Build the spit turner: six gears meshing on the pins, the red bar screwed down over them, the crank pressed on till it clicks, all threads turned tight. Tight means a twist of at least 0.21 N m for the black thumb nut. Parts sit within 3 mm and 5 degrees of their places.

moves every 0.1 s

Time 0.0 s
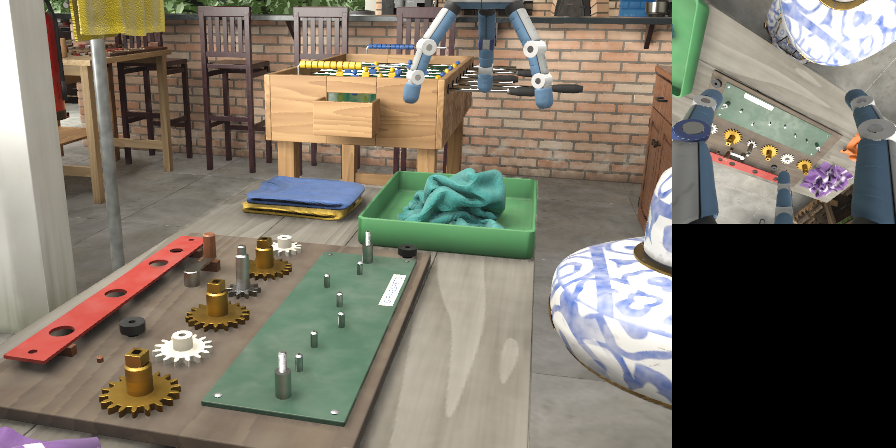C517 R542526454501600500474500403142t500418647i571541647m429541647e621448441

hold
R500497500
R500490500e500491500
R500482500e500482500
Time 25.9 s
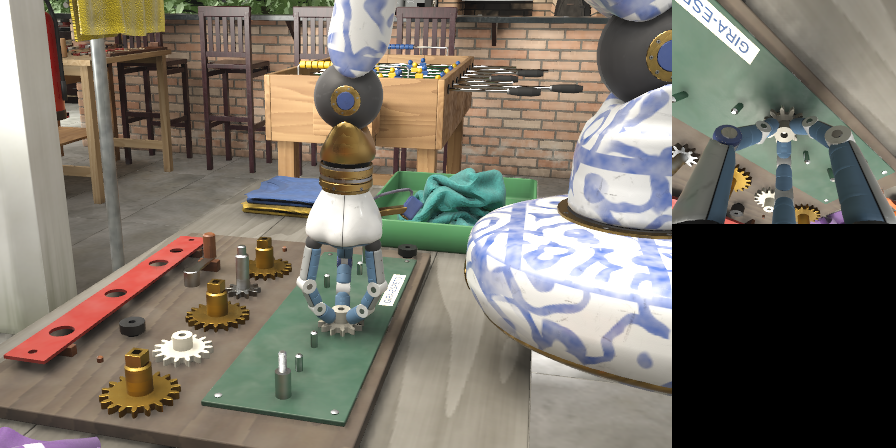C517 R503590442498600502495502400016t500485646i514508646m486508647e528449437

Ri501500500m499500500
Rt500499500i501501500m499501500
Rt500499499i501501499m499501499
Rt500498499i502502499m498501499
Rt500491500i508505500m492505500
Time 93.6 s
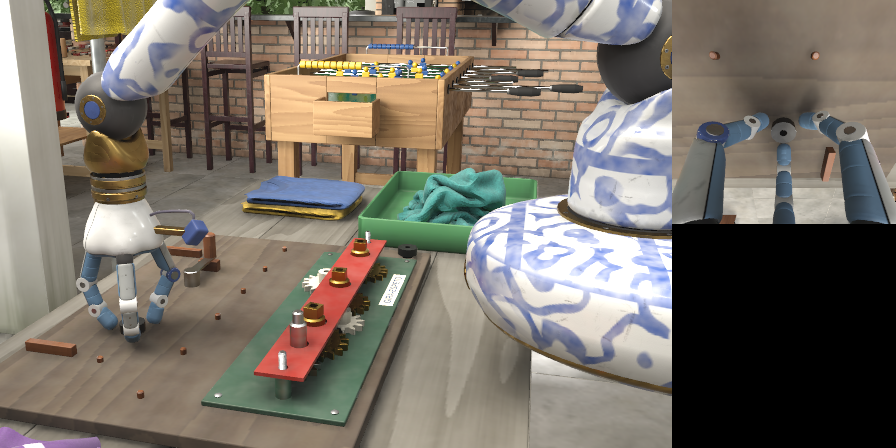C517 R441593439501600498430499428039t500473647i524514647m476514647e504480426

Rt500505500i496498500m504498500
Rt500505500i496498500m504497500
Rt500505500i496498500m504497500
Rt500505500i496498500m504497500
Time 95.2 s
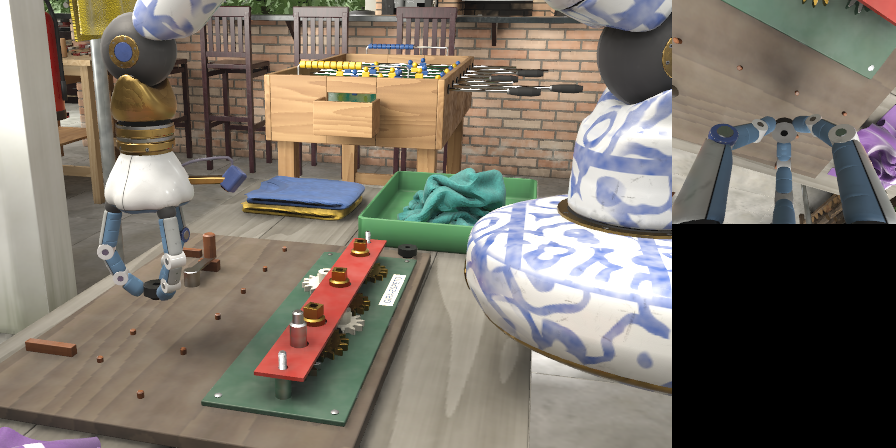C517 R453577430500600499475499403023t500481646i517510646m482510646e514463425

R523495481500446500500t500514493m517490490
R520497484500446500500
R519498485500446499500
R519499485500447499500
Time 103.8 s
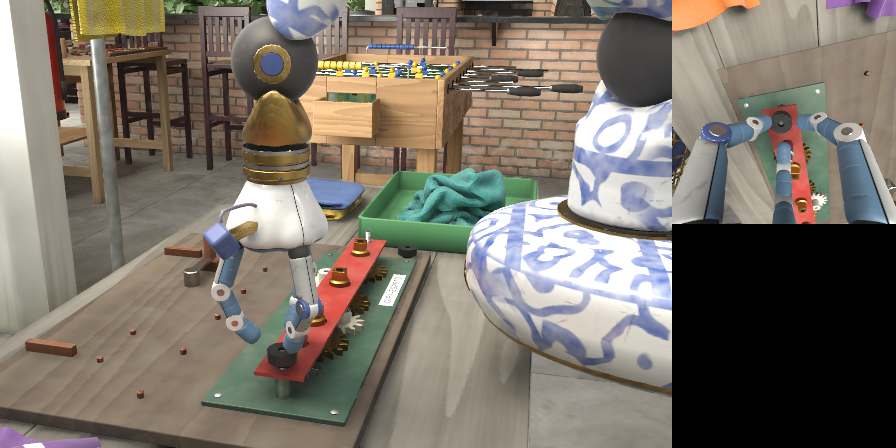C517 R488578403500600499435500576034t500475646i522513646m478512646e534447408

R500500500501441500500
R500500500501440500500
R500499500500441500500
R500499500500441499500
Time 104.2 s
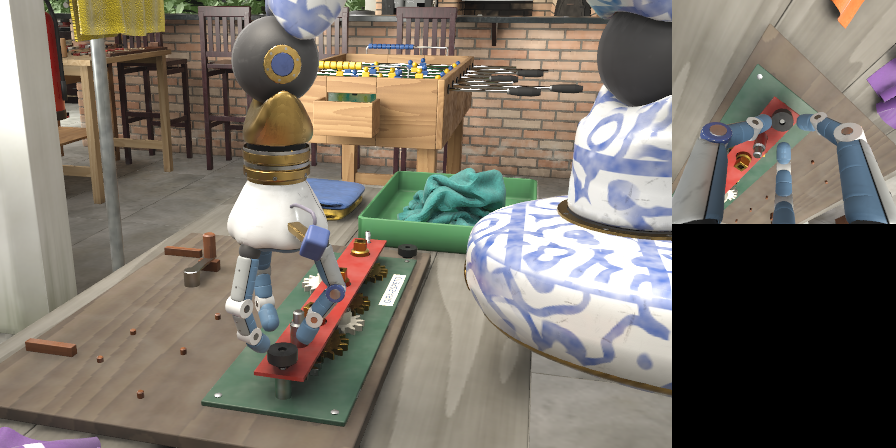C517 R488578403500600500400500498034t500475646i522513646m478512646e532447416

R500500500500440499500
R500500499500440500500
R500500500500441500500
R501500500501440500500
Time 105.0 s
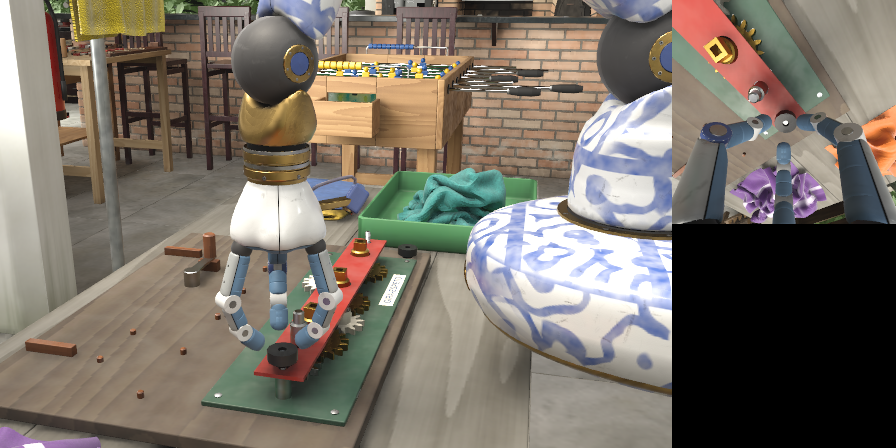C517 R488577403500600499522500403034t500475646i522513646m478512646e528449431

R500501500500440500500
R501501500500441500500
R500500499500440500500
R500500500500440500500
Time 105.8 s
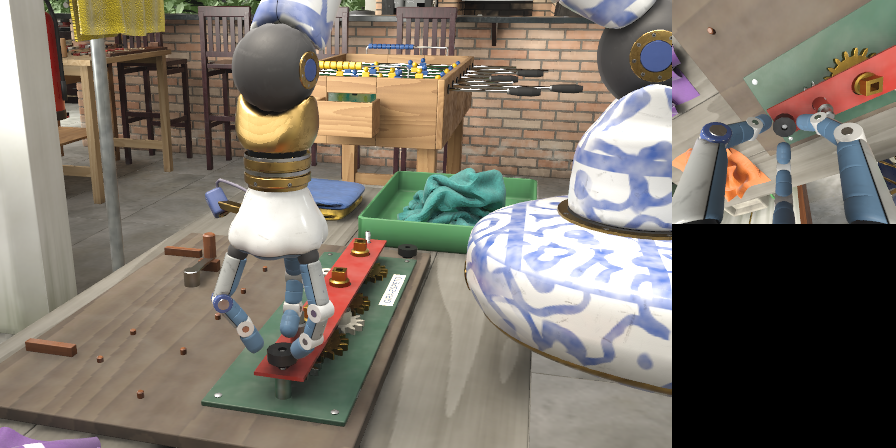C517 R488579403500600499591500541034t500475646i522513646m478512646e522457448

R500511500500440500500
R501508500500454500500
R500504500500477500500
hold
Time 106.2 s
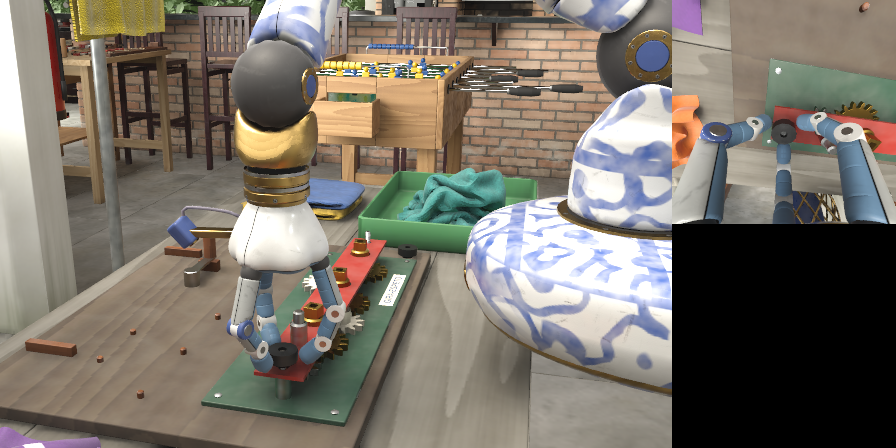C517 R488582403500600499557500582034t500475646i522513646m478512646e518463454

hold
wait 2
Rt500504500i496498500m504498500
hold
Rt500504500
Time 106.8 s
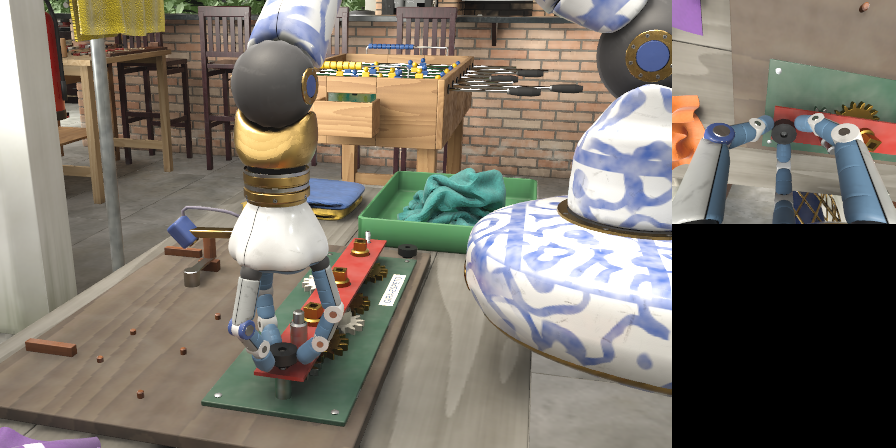C517 R488582403500600499558500582027t500479646i518511646m480511647e518463454

Rt500504500i496498500m504498500
Rt500504500i496498500m500501500
Rt500499500i499499500
Rt500504498i494496497m507496497
Rt500509496i489493494m513492494
R501500500500513500500t500510496i488493494m514492494
R501499500500536500500
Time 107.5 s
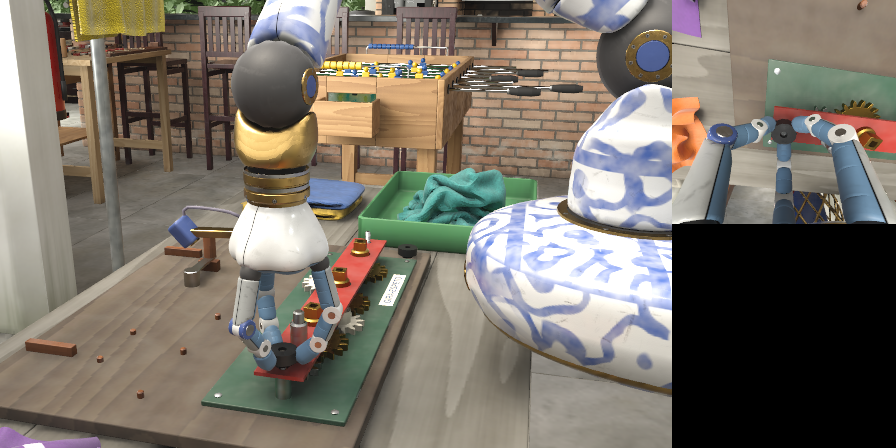C517 R488582403500600499564500577023t500481646i517509646m482511646e519462453

R501499500500553500500i488495494m512492494
R500499500500559500500t500510496i487495494
R500499500500560500500t500511495i485495493m513490493
R500499500499561500500t500512494i484494492m514489492
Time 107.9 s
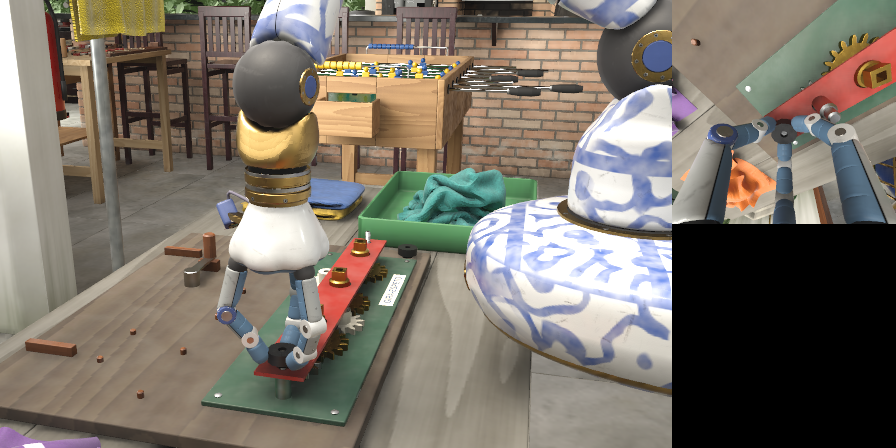C517 R488582403500600499600500506023t500481646i517509646m483511646e521457445

R500499499499560500500t500513494i482493491m516488491
R500499499500560500500
R500499499500560500500
R499499499500560500500
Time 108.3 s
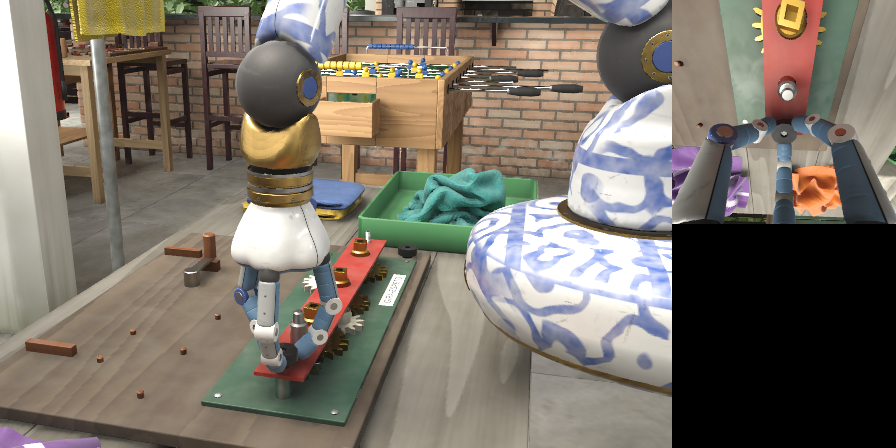C517 R489583403499600499567500426023t500481646i517509646m483511646e523453436

R499499499500559500500
R499499499499560500500
R499498500499560500500
R498498500499560500500
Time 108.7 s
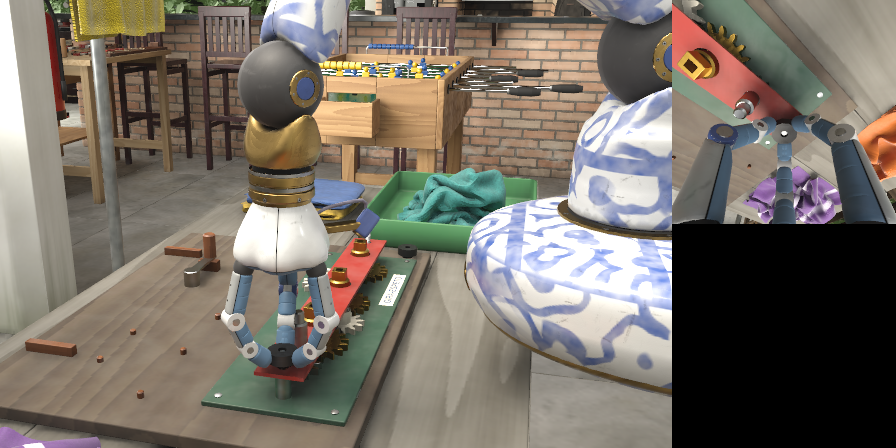C517 R489583403499600499485499401023t500481646i517509646m483511646e525451428

R498499500500559500500
R498498500500560500500i481494490m514487491
R498498500500560500500
R498498501499560500500
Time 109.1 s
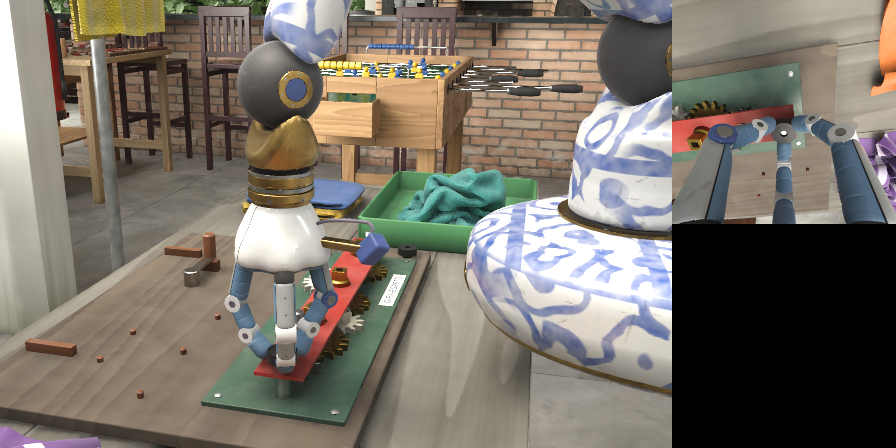C517 R489583403500600500415499448023t500481646i517508646m483510646e528450419

R499498501499560500500
R499498501500560500500
R499498501500560500500
R499498502500560501500i482495491m515489491
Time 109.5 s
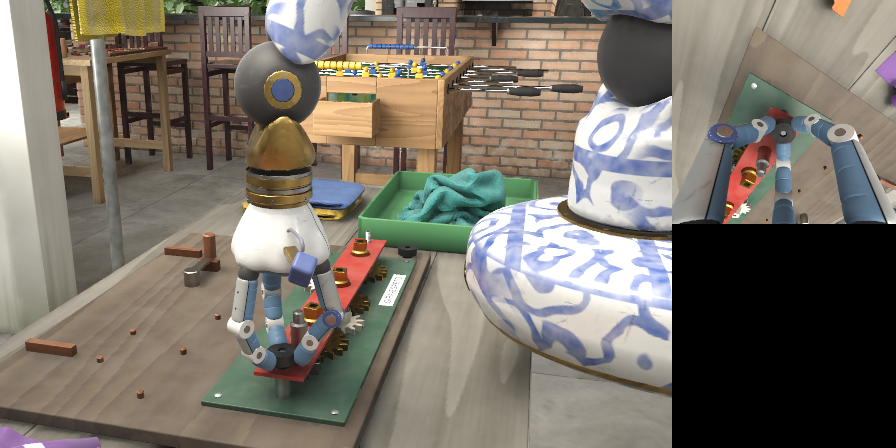C517 R489583403500600500406500533023t500481646i516509646m482509646e530450412

R500498502500560501500
R500498502499559500500
R500498502499560500500
R500498501500560500500
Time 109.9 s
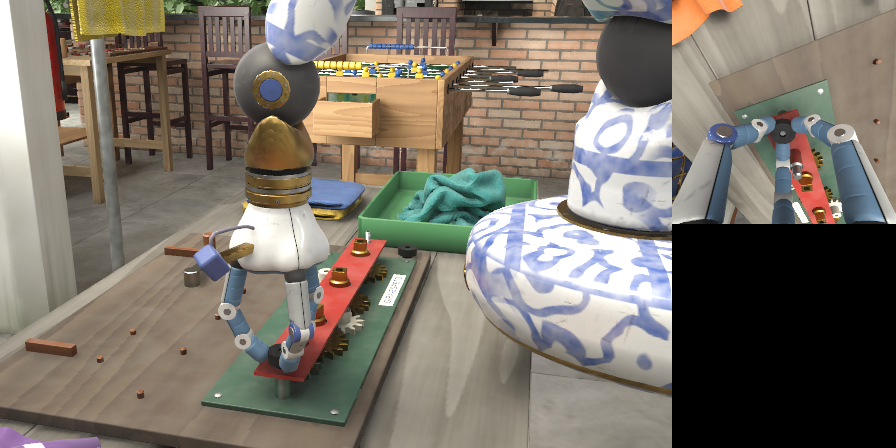C517 R489583403500600499466501594023t500480646i516509646m482509646e532451404

R501498501500560500500
R501498501500560500500
R501498501499559500500
R501498501500559500500
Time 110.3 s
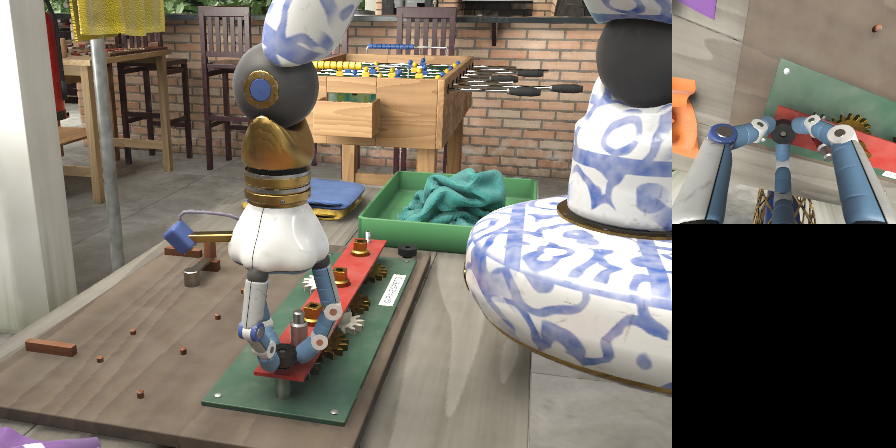C517 R489583403500600499551501586023t500481646i515510646m481509646e534453396

R501498500500546500500
R501498500500523500500
hold
hold
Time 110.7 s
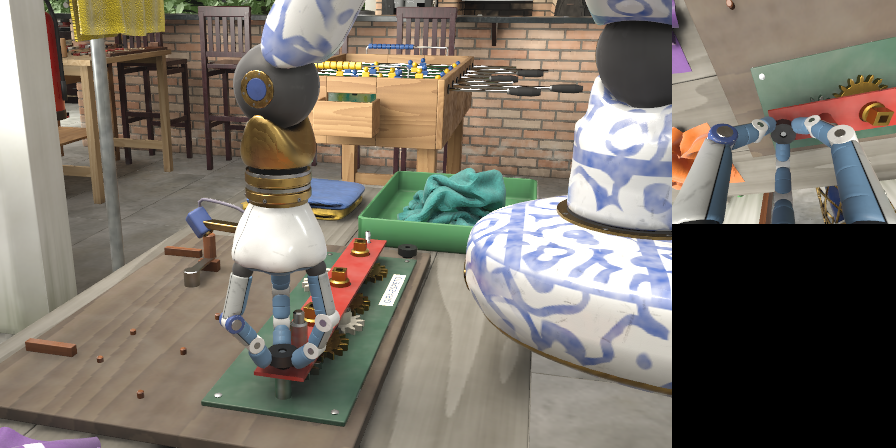C517 R489583403500600499582501557023t500481646i515510646m481509646e535454392

Ri484493491m517489490
R501497500500500500500
Rt500507497i492496496m509495496
Rt500501500i499500500m500500501
Rt500499500i501501500m499500500
Rt500499500m499500500
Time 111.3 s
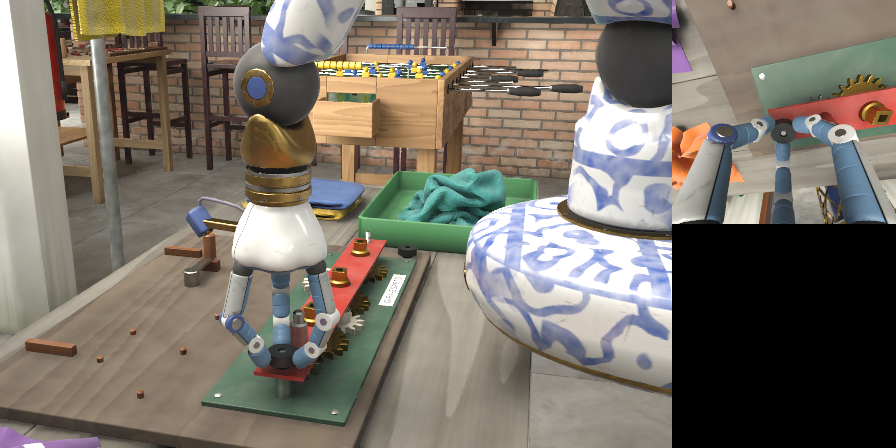C517 R489583403500600499582501557026t500479647i517510647m480510647e535454392

Rt500498499i501501499m498501499
R500500500t500498499i502501499m498501499
Rt500497499i502502499
Rt500498500i501501500
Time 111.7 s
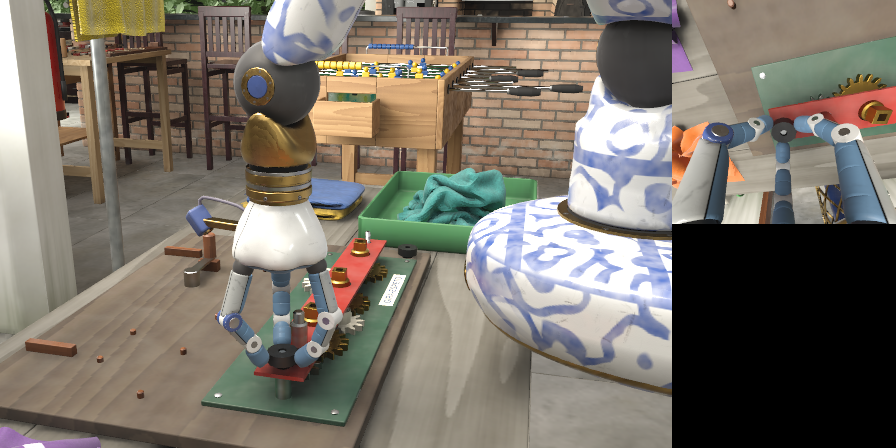C517 R489583403500600499582501557030t500477646i519512646m478511646e536454392

R500496500500487500500i502501500m500501500
R500491500501463500500i502500501
R500489500501447500500
R500490500500441500500
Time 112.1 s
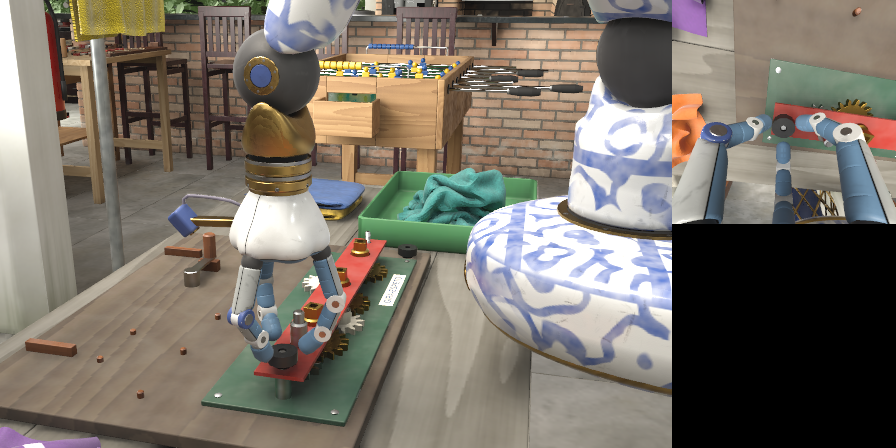C517 R489580403500600500548500588033t500476646i521512646m478512646e536451396

R500494500500441500500m500501500
R500497500501440500500t500499500
R500499500501440500500
R500500500500439500500
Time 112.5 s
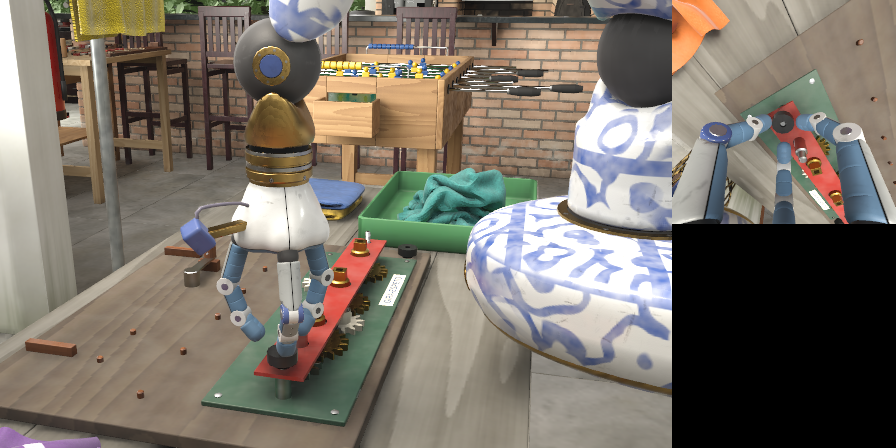C517 R489578403500600500463500593034t500475646i521512646m478512646e535448404

R500500501500440500500
R500500500501440500500
R500500500501440500500
R500499500500440499500
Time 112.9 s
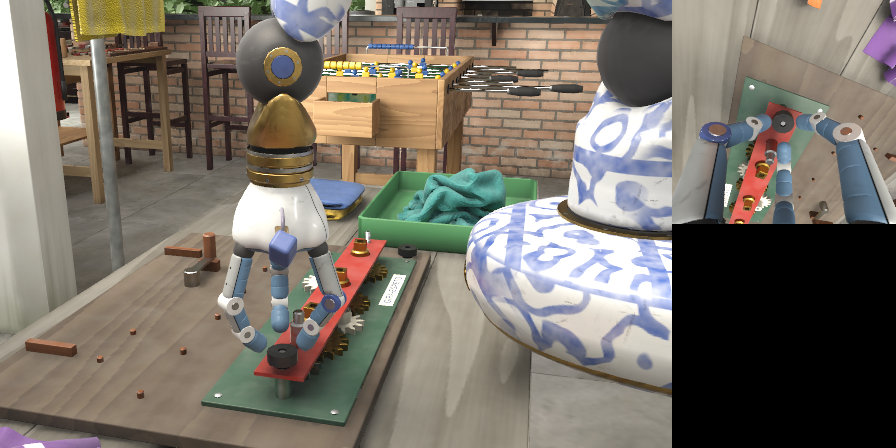C517 R489578403499600500405499530034t500475646i521512646m478513646e533447412

R500499500500440499500
R500500500501441500500
R500500500501441500500
R500500500500440500500
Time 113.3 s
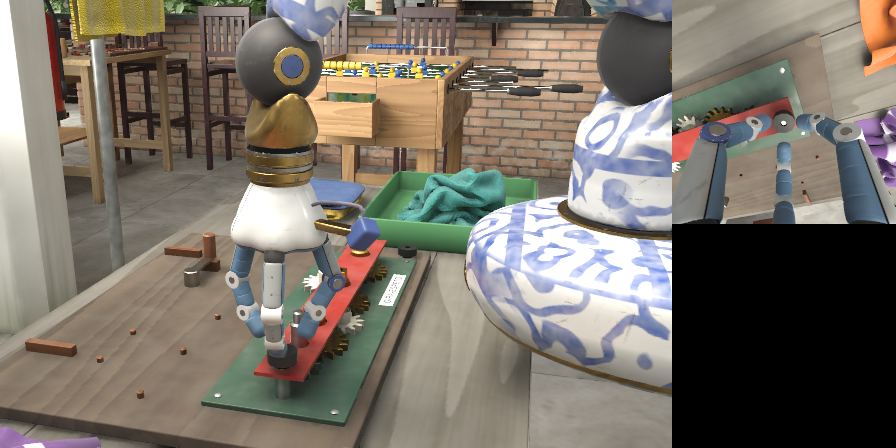C517 R489578403499600500416499445034t500475646i521512646m478513646e531447420

R500500500500440500500e495501516
R500500500501441500500
R500500500501441500500
R500500501500441500500
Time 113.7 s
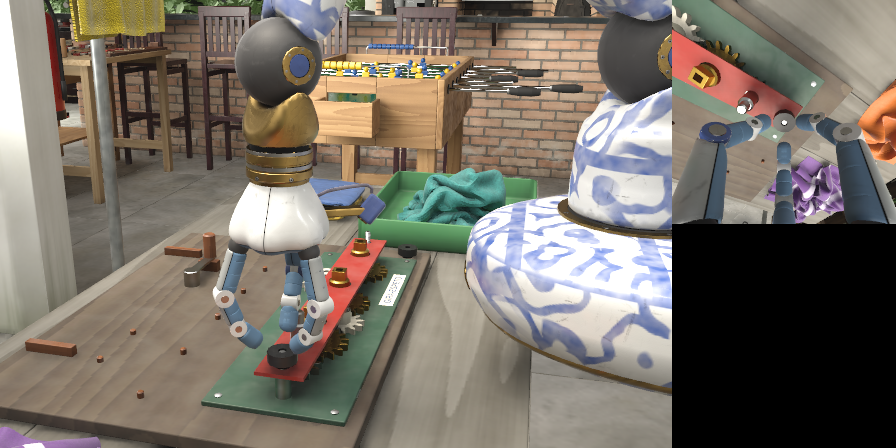C517 R488578403499600500490500401034t500475646i521512646m478513646e529448427

R500500501500441500500
R500500500501441500500
R501500499501439500500
R500500500500440500500
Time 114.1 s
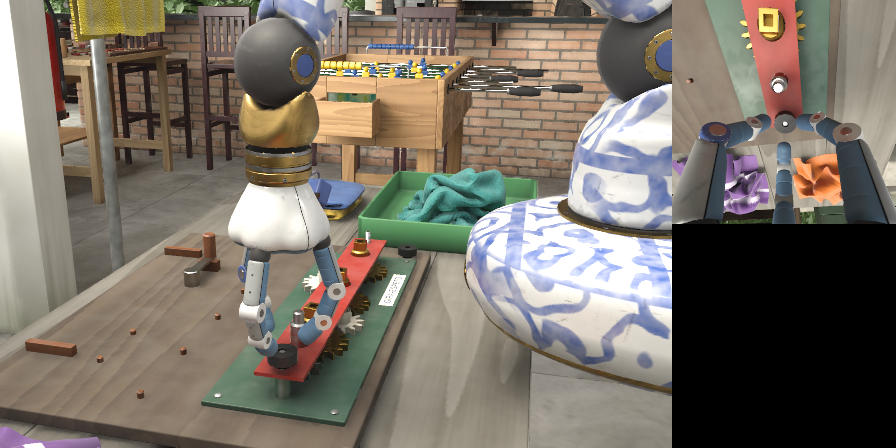C517 R488578403499600499570500429034t500475646i521512646m478513646e526450435

R500500501500440500500
R500500500500441500500
R501502499500441500500
R500506500500440500500
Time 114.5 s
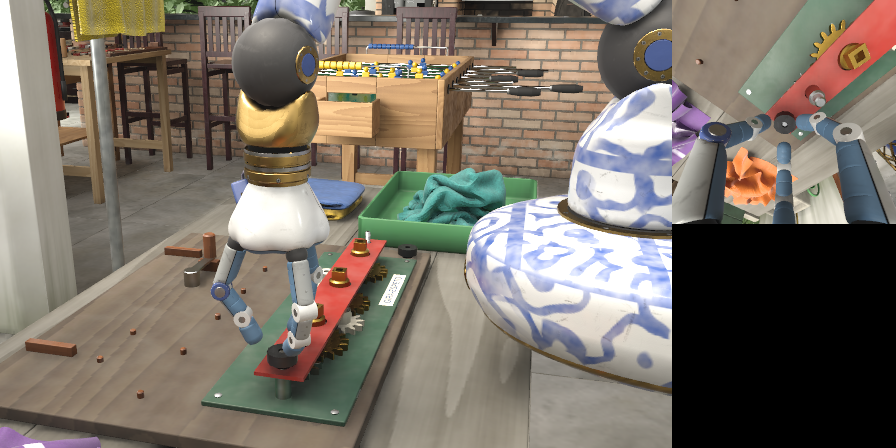C517 R488578403500600499600500509034t500475646i521512646m478513646e523454445

R500510501500440500500
R500511500500440501500e490516515
R500508500500453501500
R501504500500476500500
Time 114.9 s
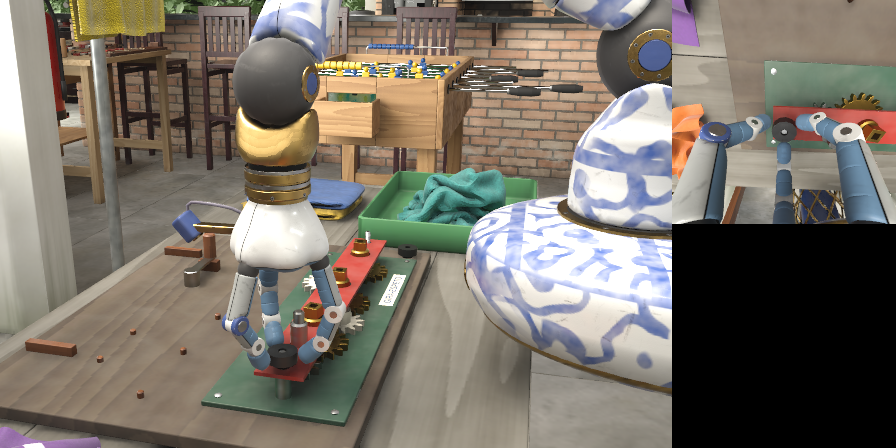C517 R488582403500600499562501579034t500475646i521512646m478513646e519460451

hold
hold
hold
Rt500504500i496498500m503498500
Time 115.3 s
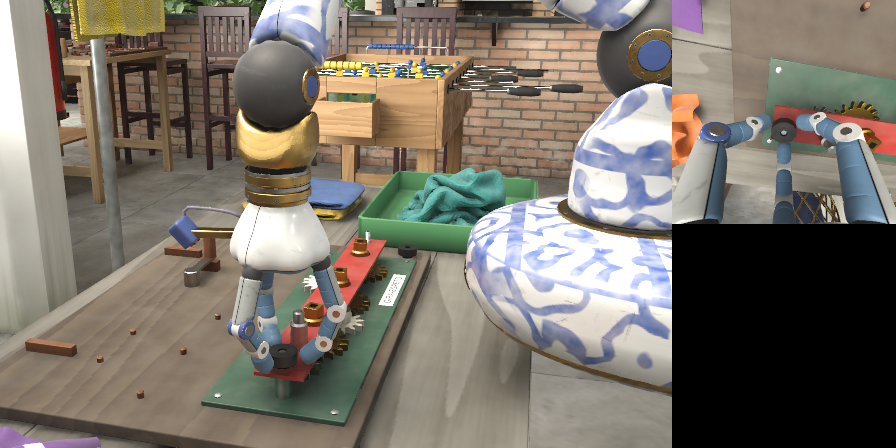C517 R488582403500600499557501582034t500475646i521512646m478513646e519461452

hold
Rt500504500i496498500m503498500
Rt500504500i496498500m504498500
Rt500504500i499500500m499500500
Rt500502499i496498498m504498498
Rt500507496i489493494m511494494
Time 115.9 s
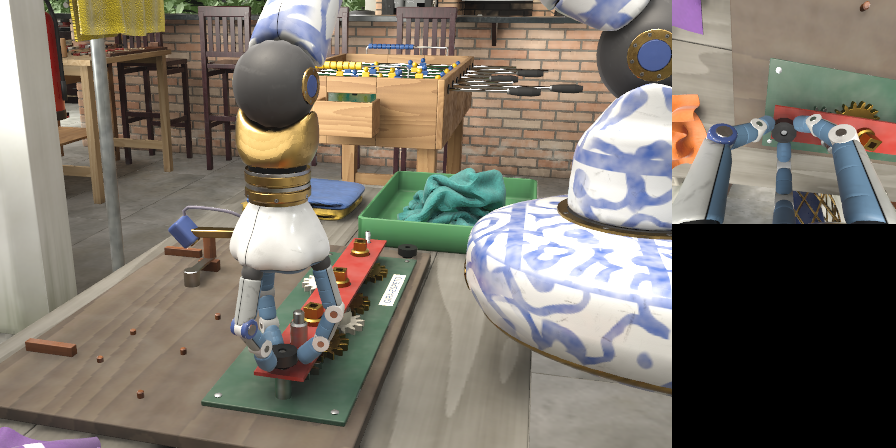C517 R488582403500600499558501582026t500480647i517510647m481511646e519461452

R500500500t500512494i483490490m517490491
R500499500500513500500t500513494i483490490m517490491
R500499500500537500500
R500499500500554500500
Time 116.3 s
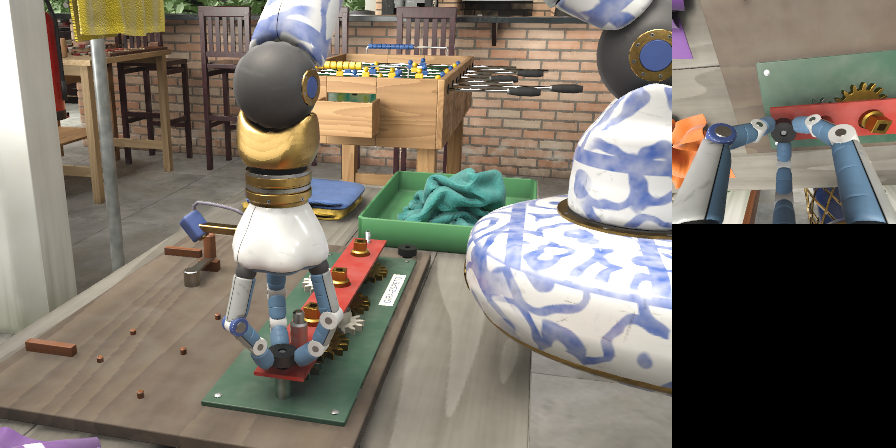C517 R488582403500600499582501557023t500480646i516509646m482510645e519459449

R499499500500559500500
R499499500500560500500
R499499500500560500500
R499499500500560500500
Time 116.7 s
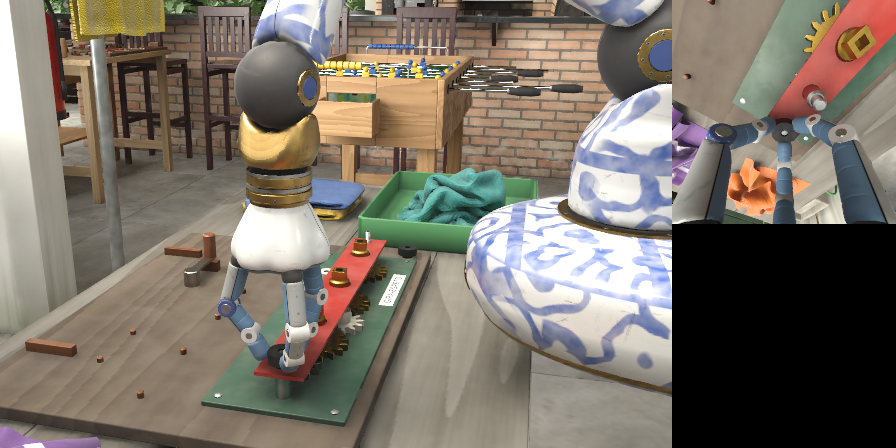C517 R489583403500600499596500473023t500481646i517510646m483511645e522455441

R499499500499560500500
R499499500499561500500
R499499500500560500500
R499499501500560500500
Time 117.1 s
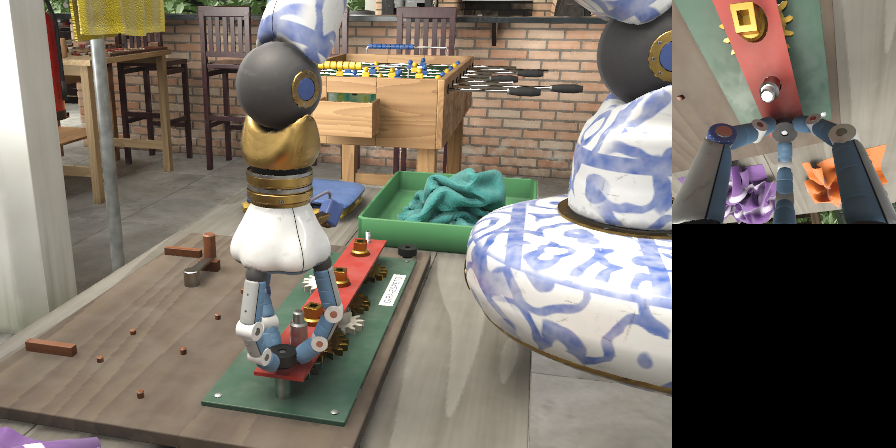C517 R489583403499600499540500408023t500481646i517509646m483511645e524452432

R499499501500560500500
R499499501499560500500i482491491m514489492
R499499500499560500500
R499499500500560500500
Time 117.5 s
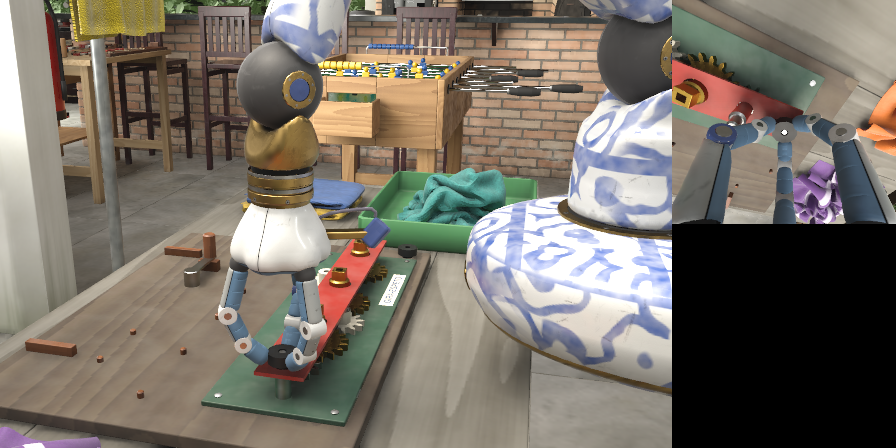C517 R489583403499600499455499411023t500481646i518509646m484511645e526450424

R499499500500560500500i481492490
R499499501499560500500
R499499501499560500500
R499499501500560500500
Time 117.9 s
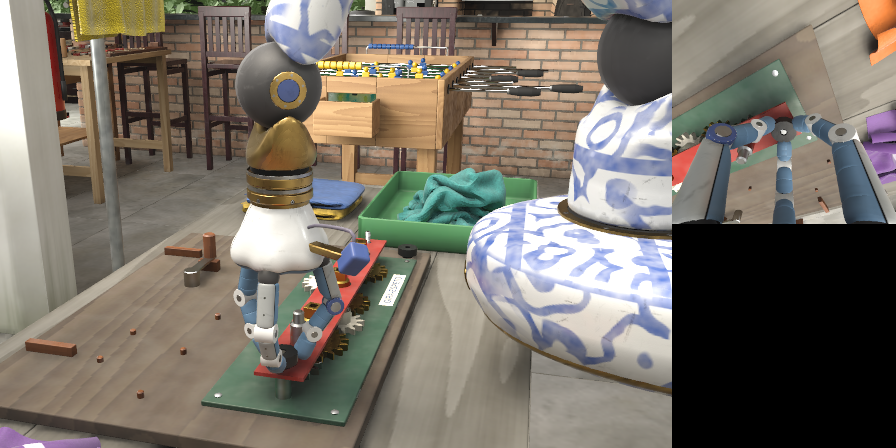C517 R489583403499600500402499478023t500480646i517509646m484510645e528450416

R499499501500560500500
R499499501499560500500
R499499501499560500500
R499499501500561500500
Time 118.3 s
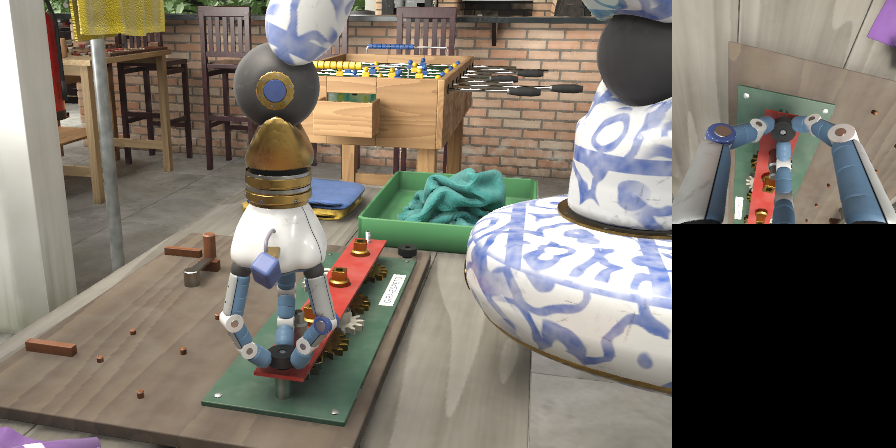C517 R489583403500600499421501562023t500479646i516509646m483509645e530450409

R499499500500560501500
R500499501500560501500i483493492
R500499501500560500500
R499499501499560500500
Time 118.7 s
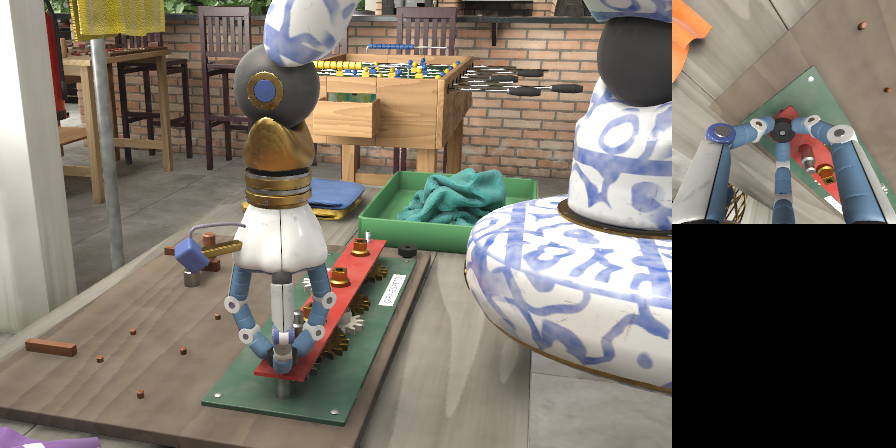C517 R489583403500600500498500600023t500480646i515510646m481509646e532452400

R499499501499560501500
R500499500500560500500i486491492
R500499500500560500500
R499499500500547500500
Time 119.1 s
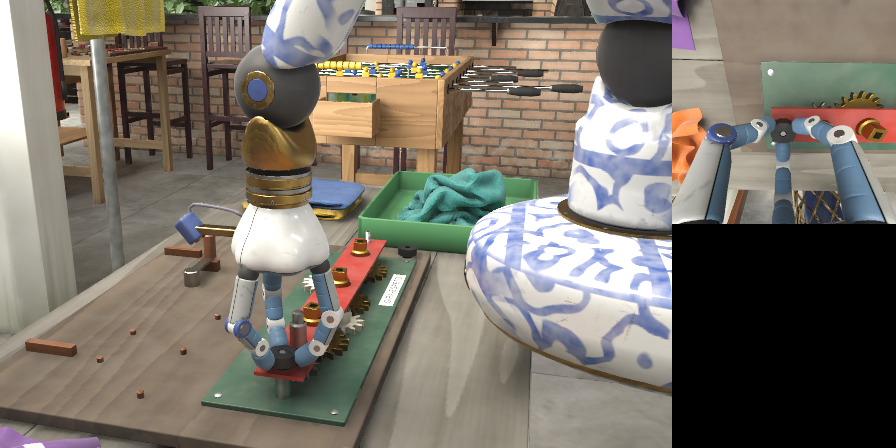C517 R489583403500600499575501566023t500480646i515510646m481509646e535454392

R499499500500523500500
R499499501500506500500i486489491m517491491
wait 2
Rt500506497i492494496m509495496
Rt500501500i499500500m500499500
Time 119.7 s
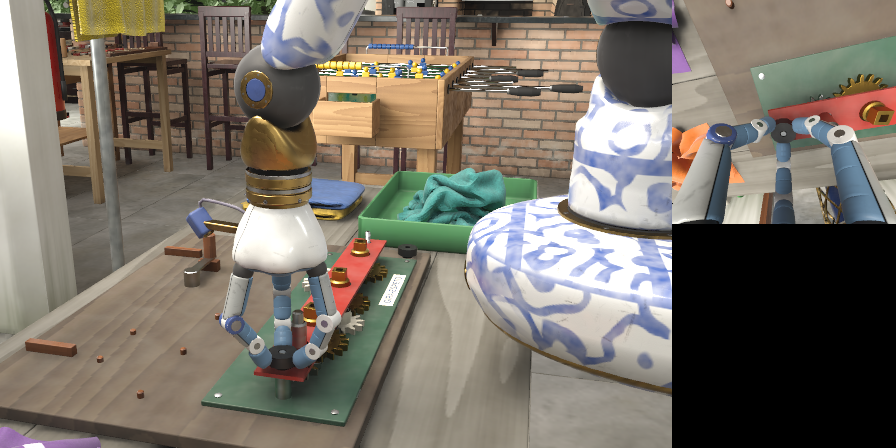C517 R489583403500600499582501557024t500480646i515511646m481510646e536455390

Rt500499500i501501500m499500500
Rt500498500i501501500m499500500
Rt500498499i502500499m499500499
Rt500497500i502500500m499500500
Rt500498500m500500499
Rt500499500
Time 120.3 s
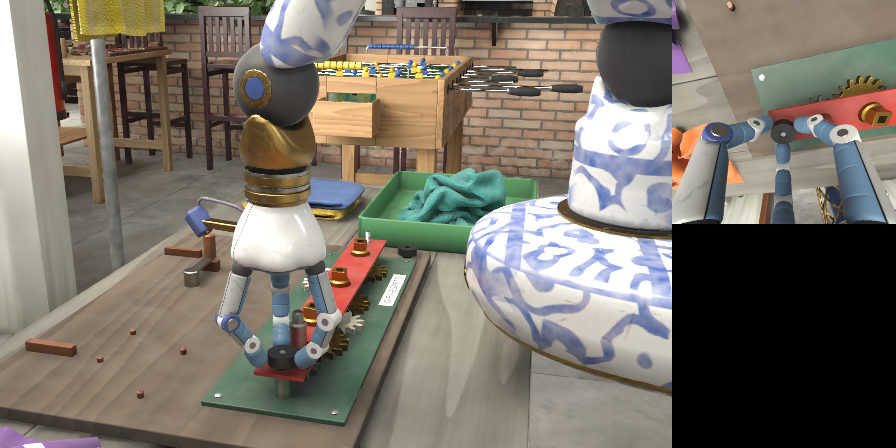C517 R488583403500600499582501557031t500477646i518512646m477512647e536455390

R501496500500487500500m500500499
R500490500500463500500
R500488500501446500500i503501500
R500491500501441500500t500499501m501500501e502490516
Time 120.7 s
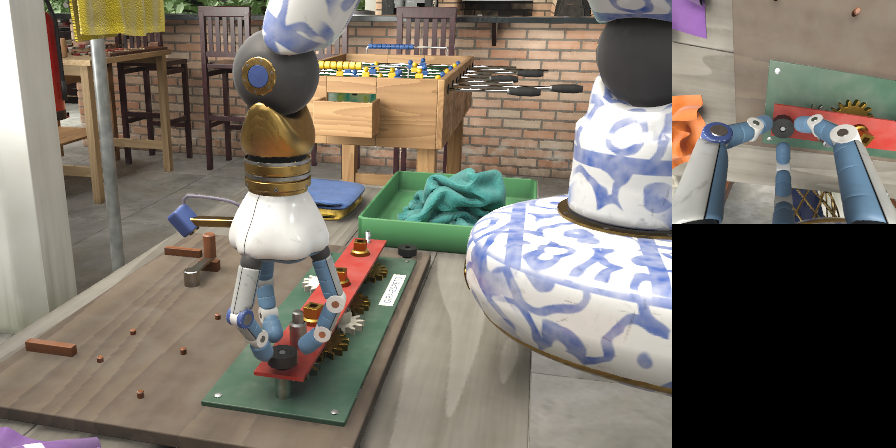C517 R489580403500600499548501587031t500477646i518512647m478512646e536452395

R500495500501440500500i503501500
R500497500500440500500t500499501i502500500m501501501
R500499500500440500500t500499500
R500500500501440500500
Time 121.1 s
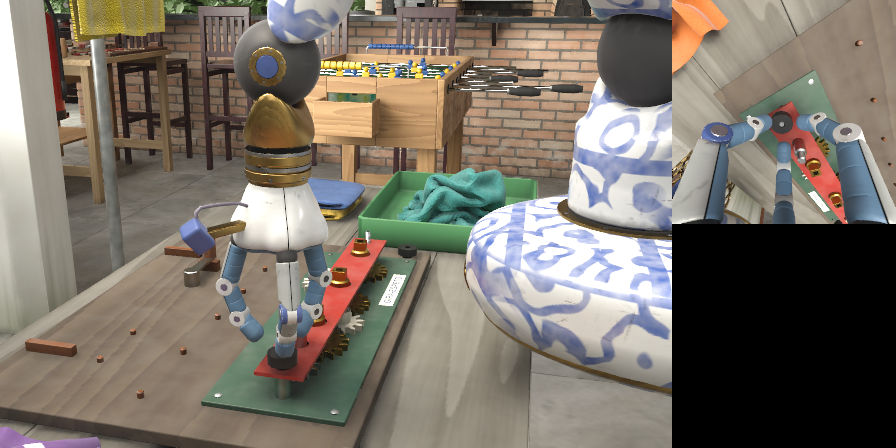C517 R488578403499600499463500593033t500476647i521513647m478512647e535449403

R500500500501440500500
R500499500501440500500
R500499500501440499500
R500500500501440499500
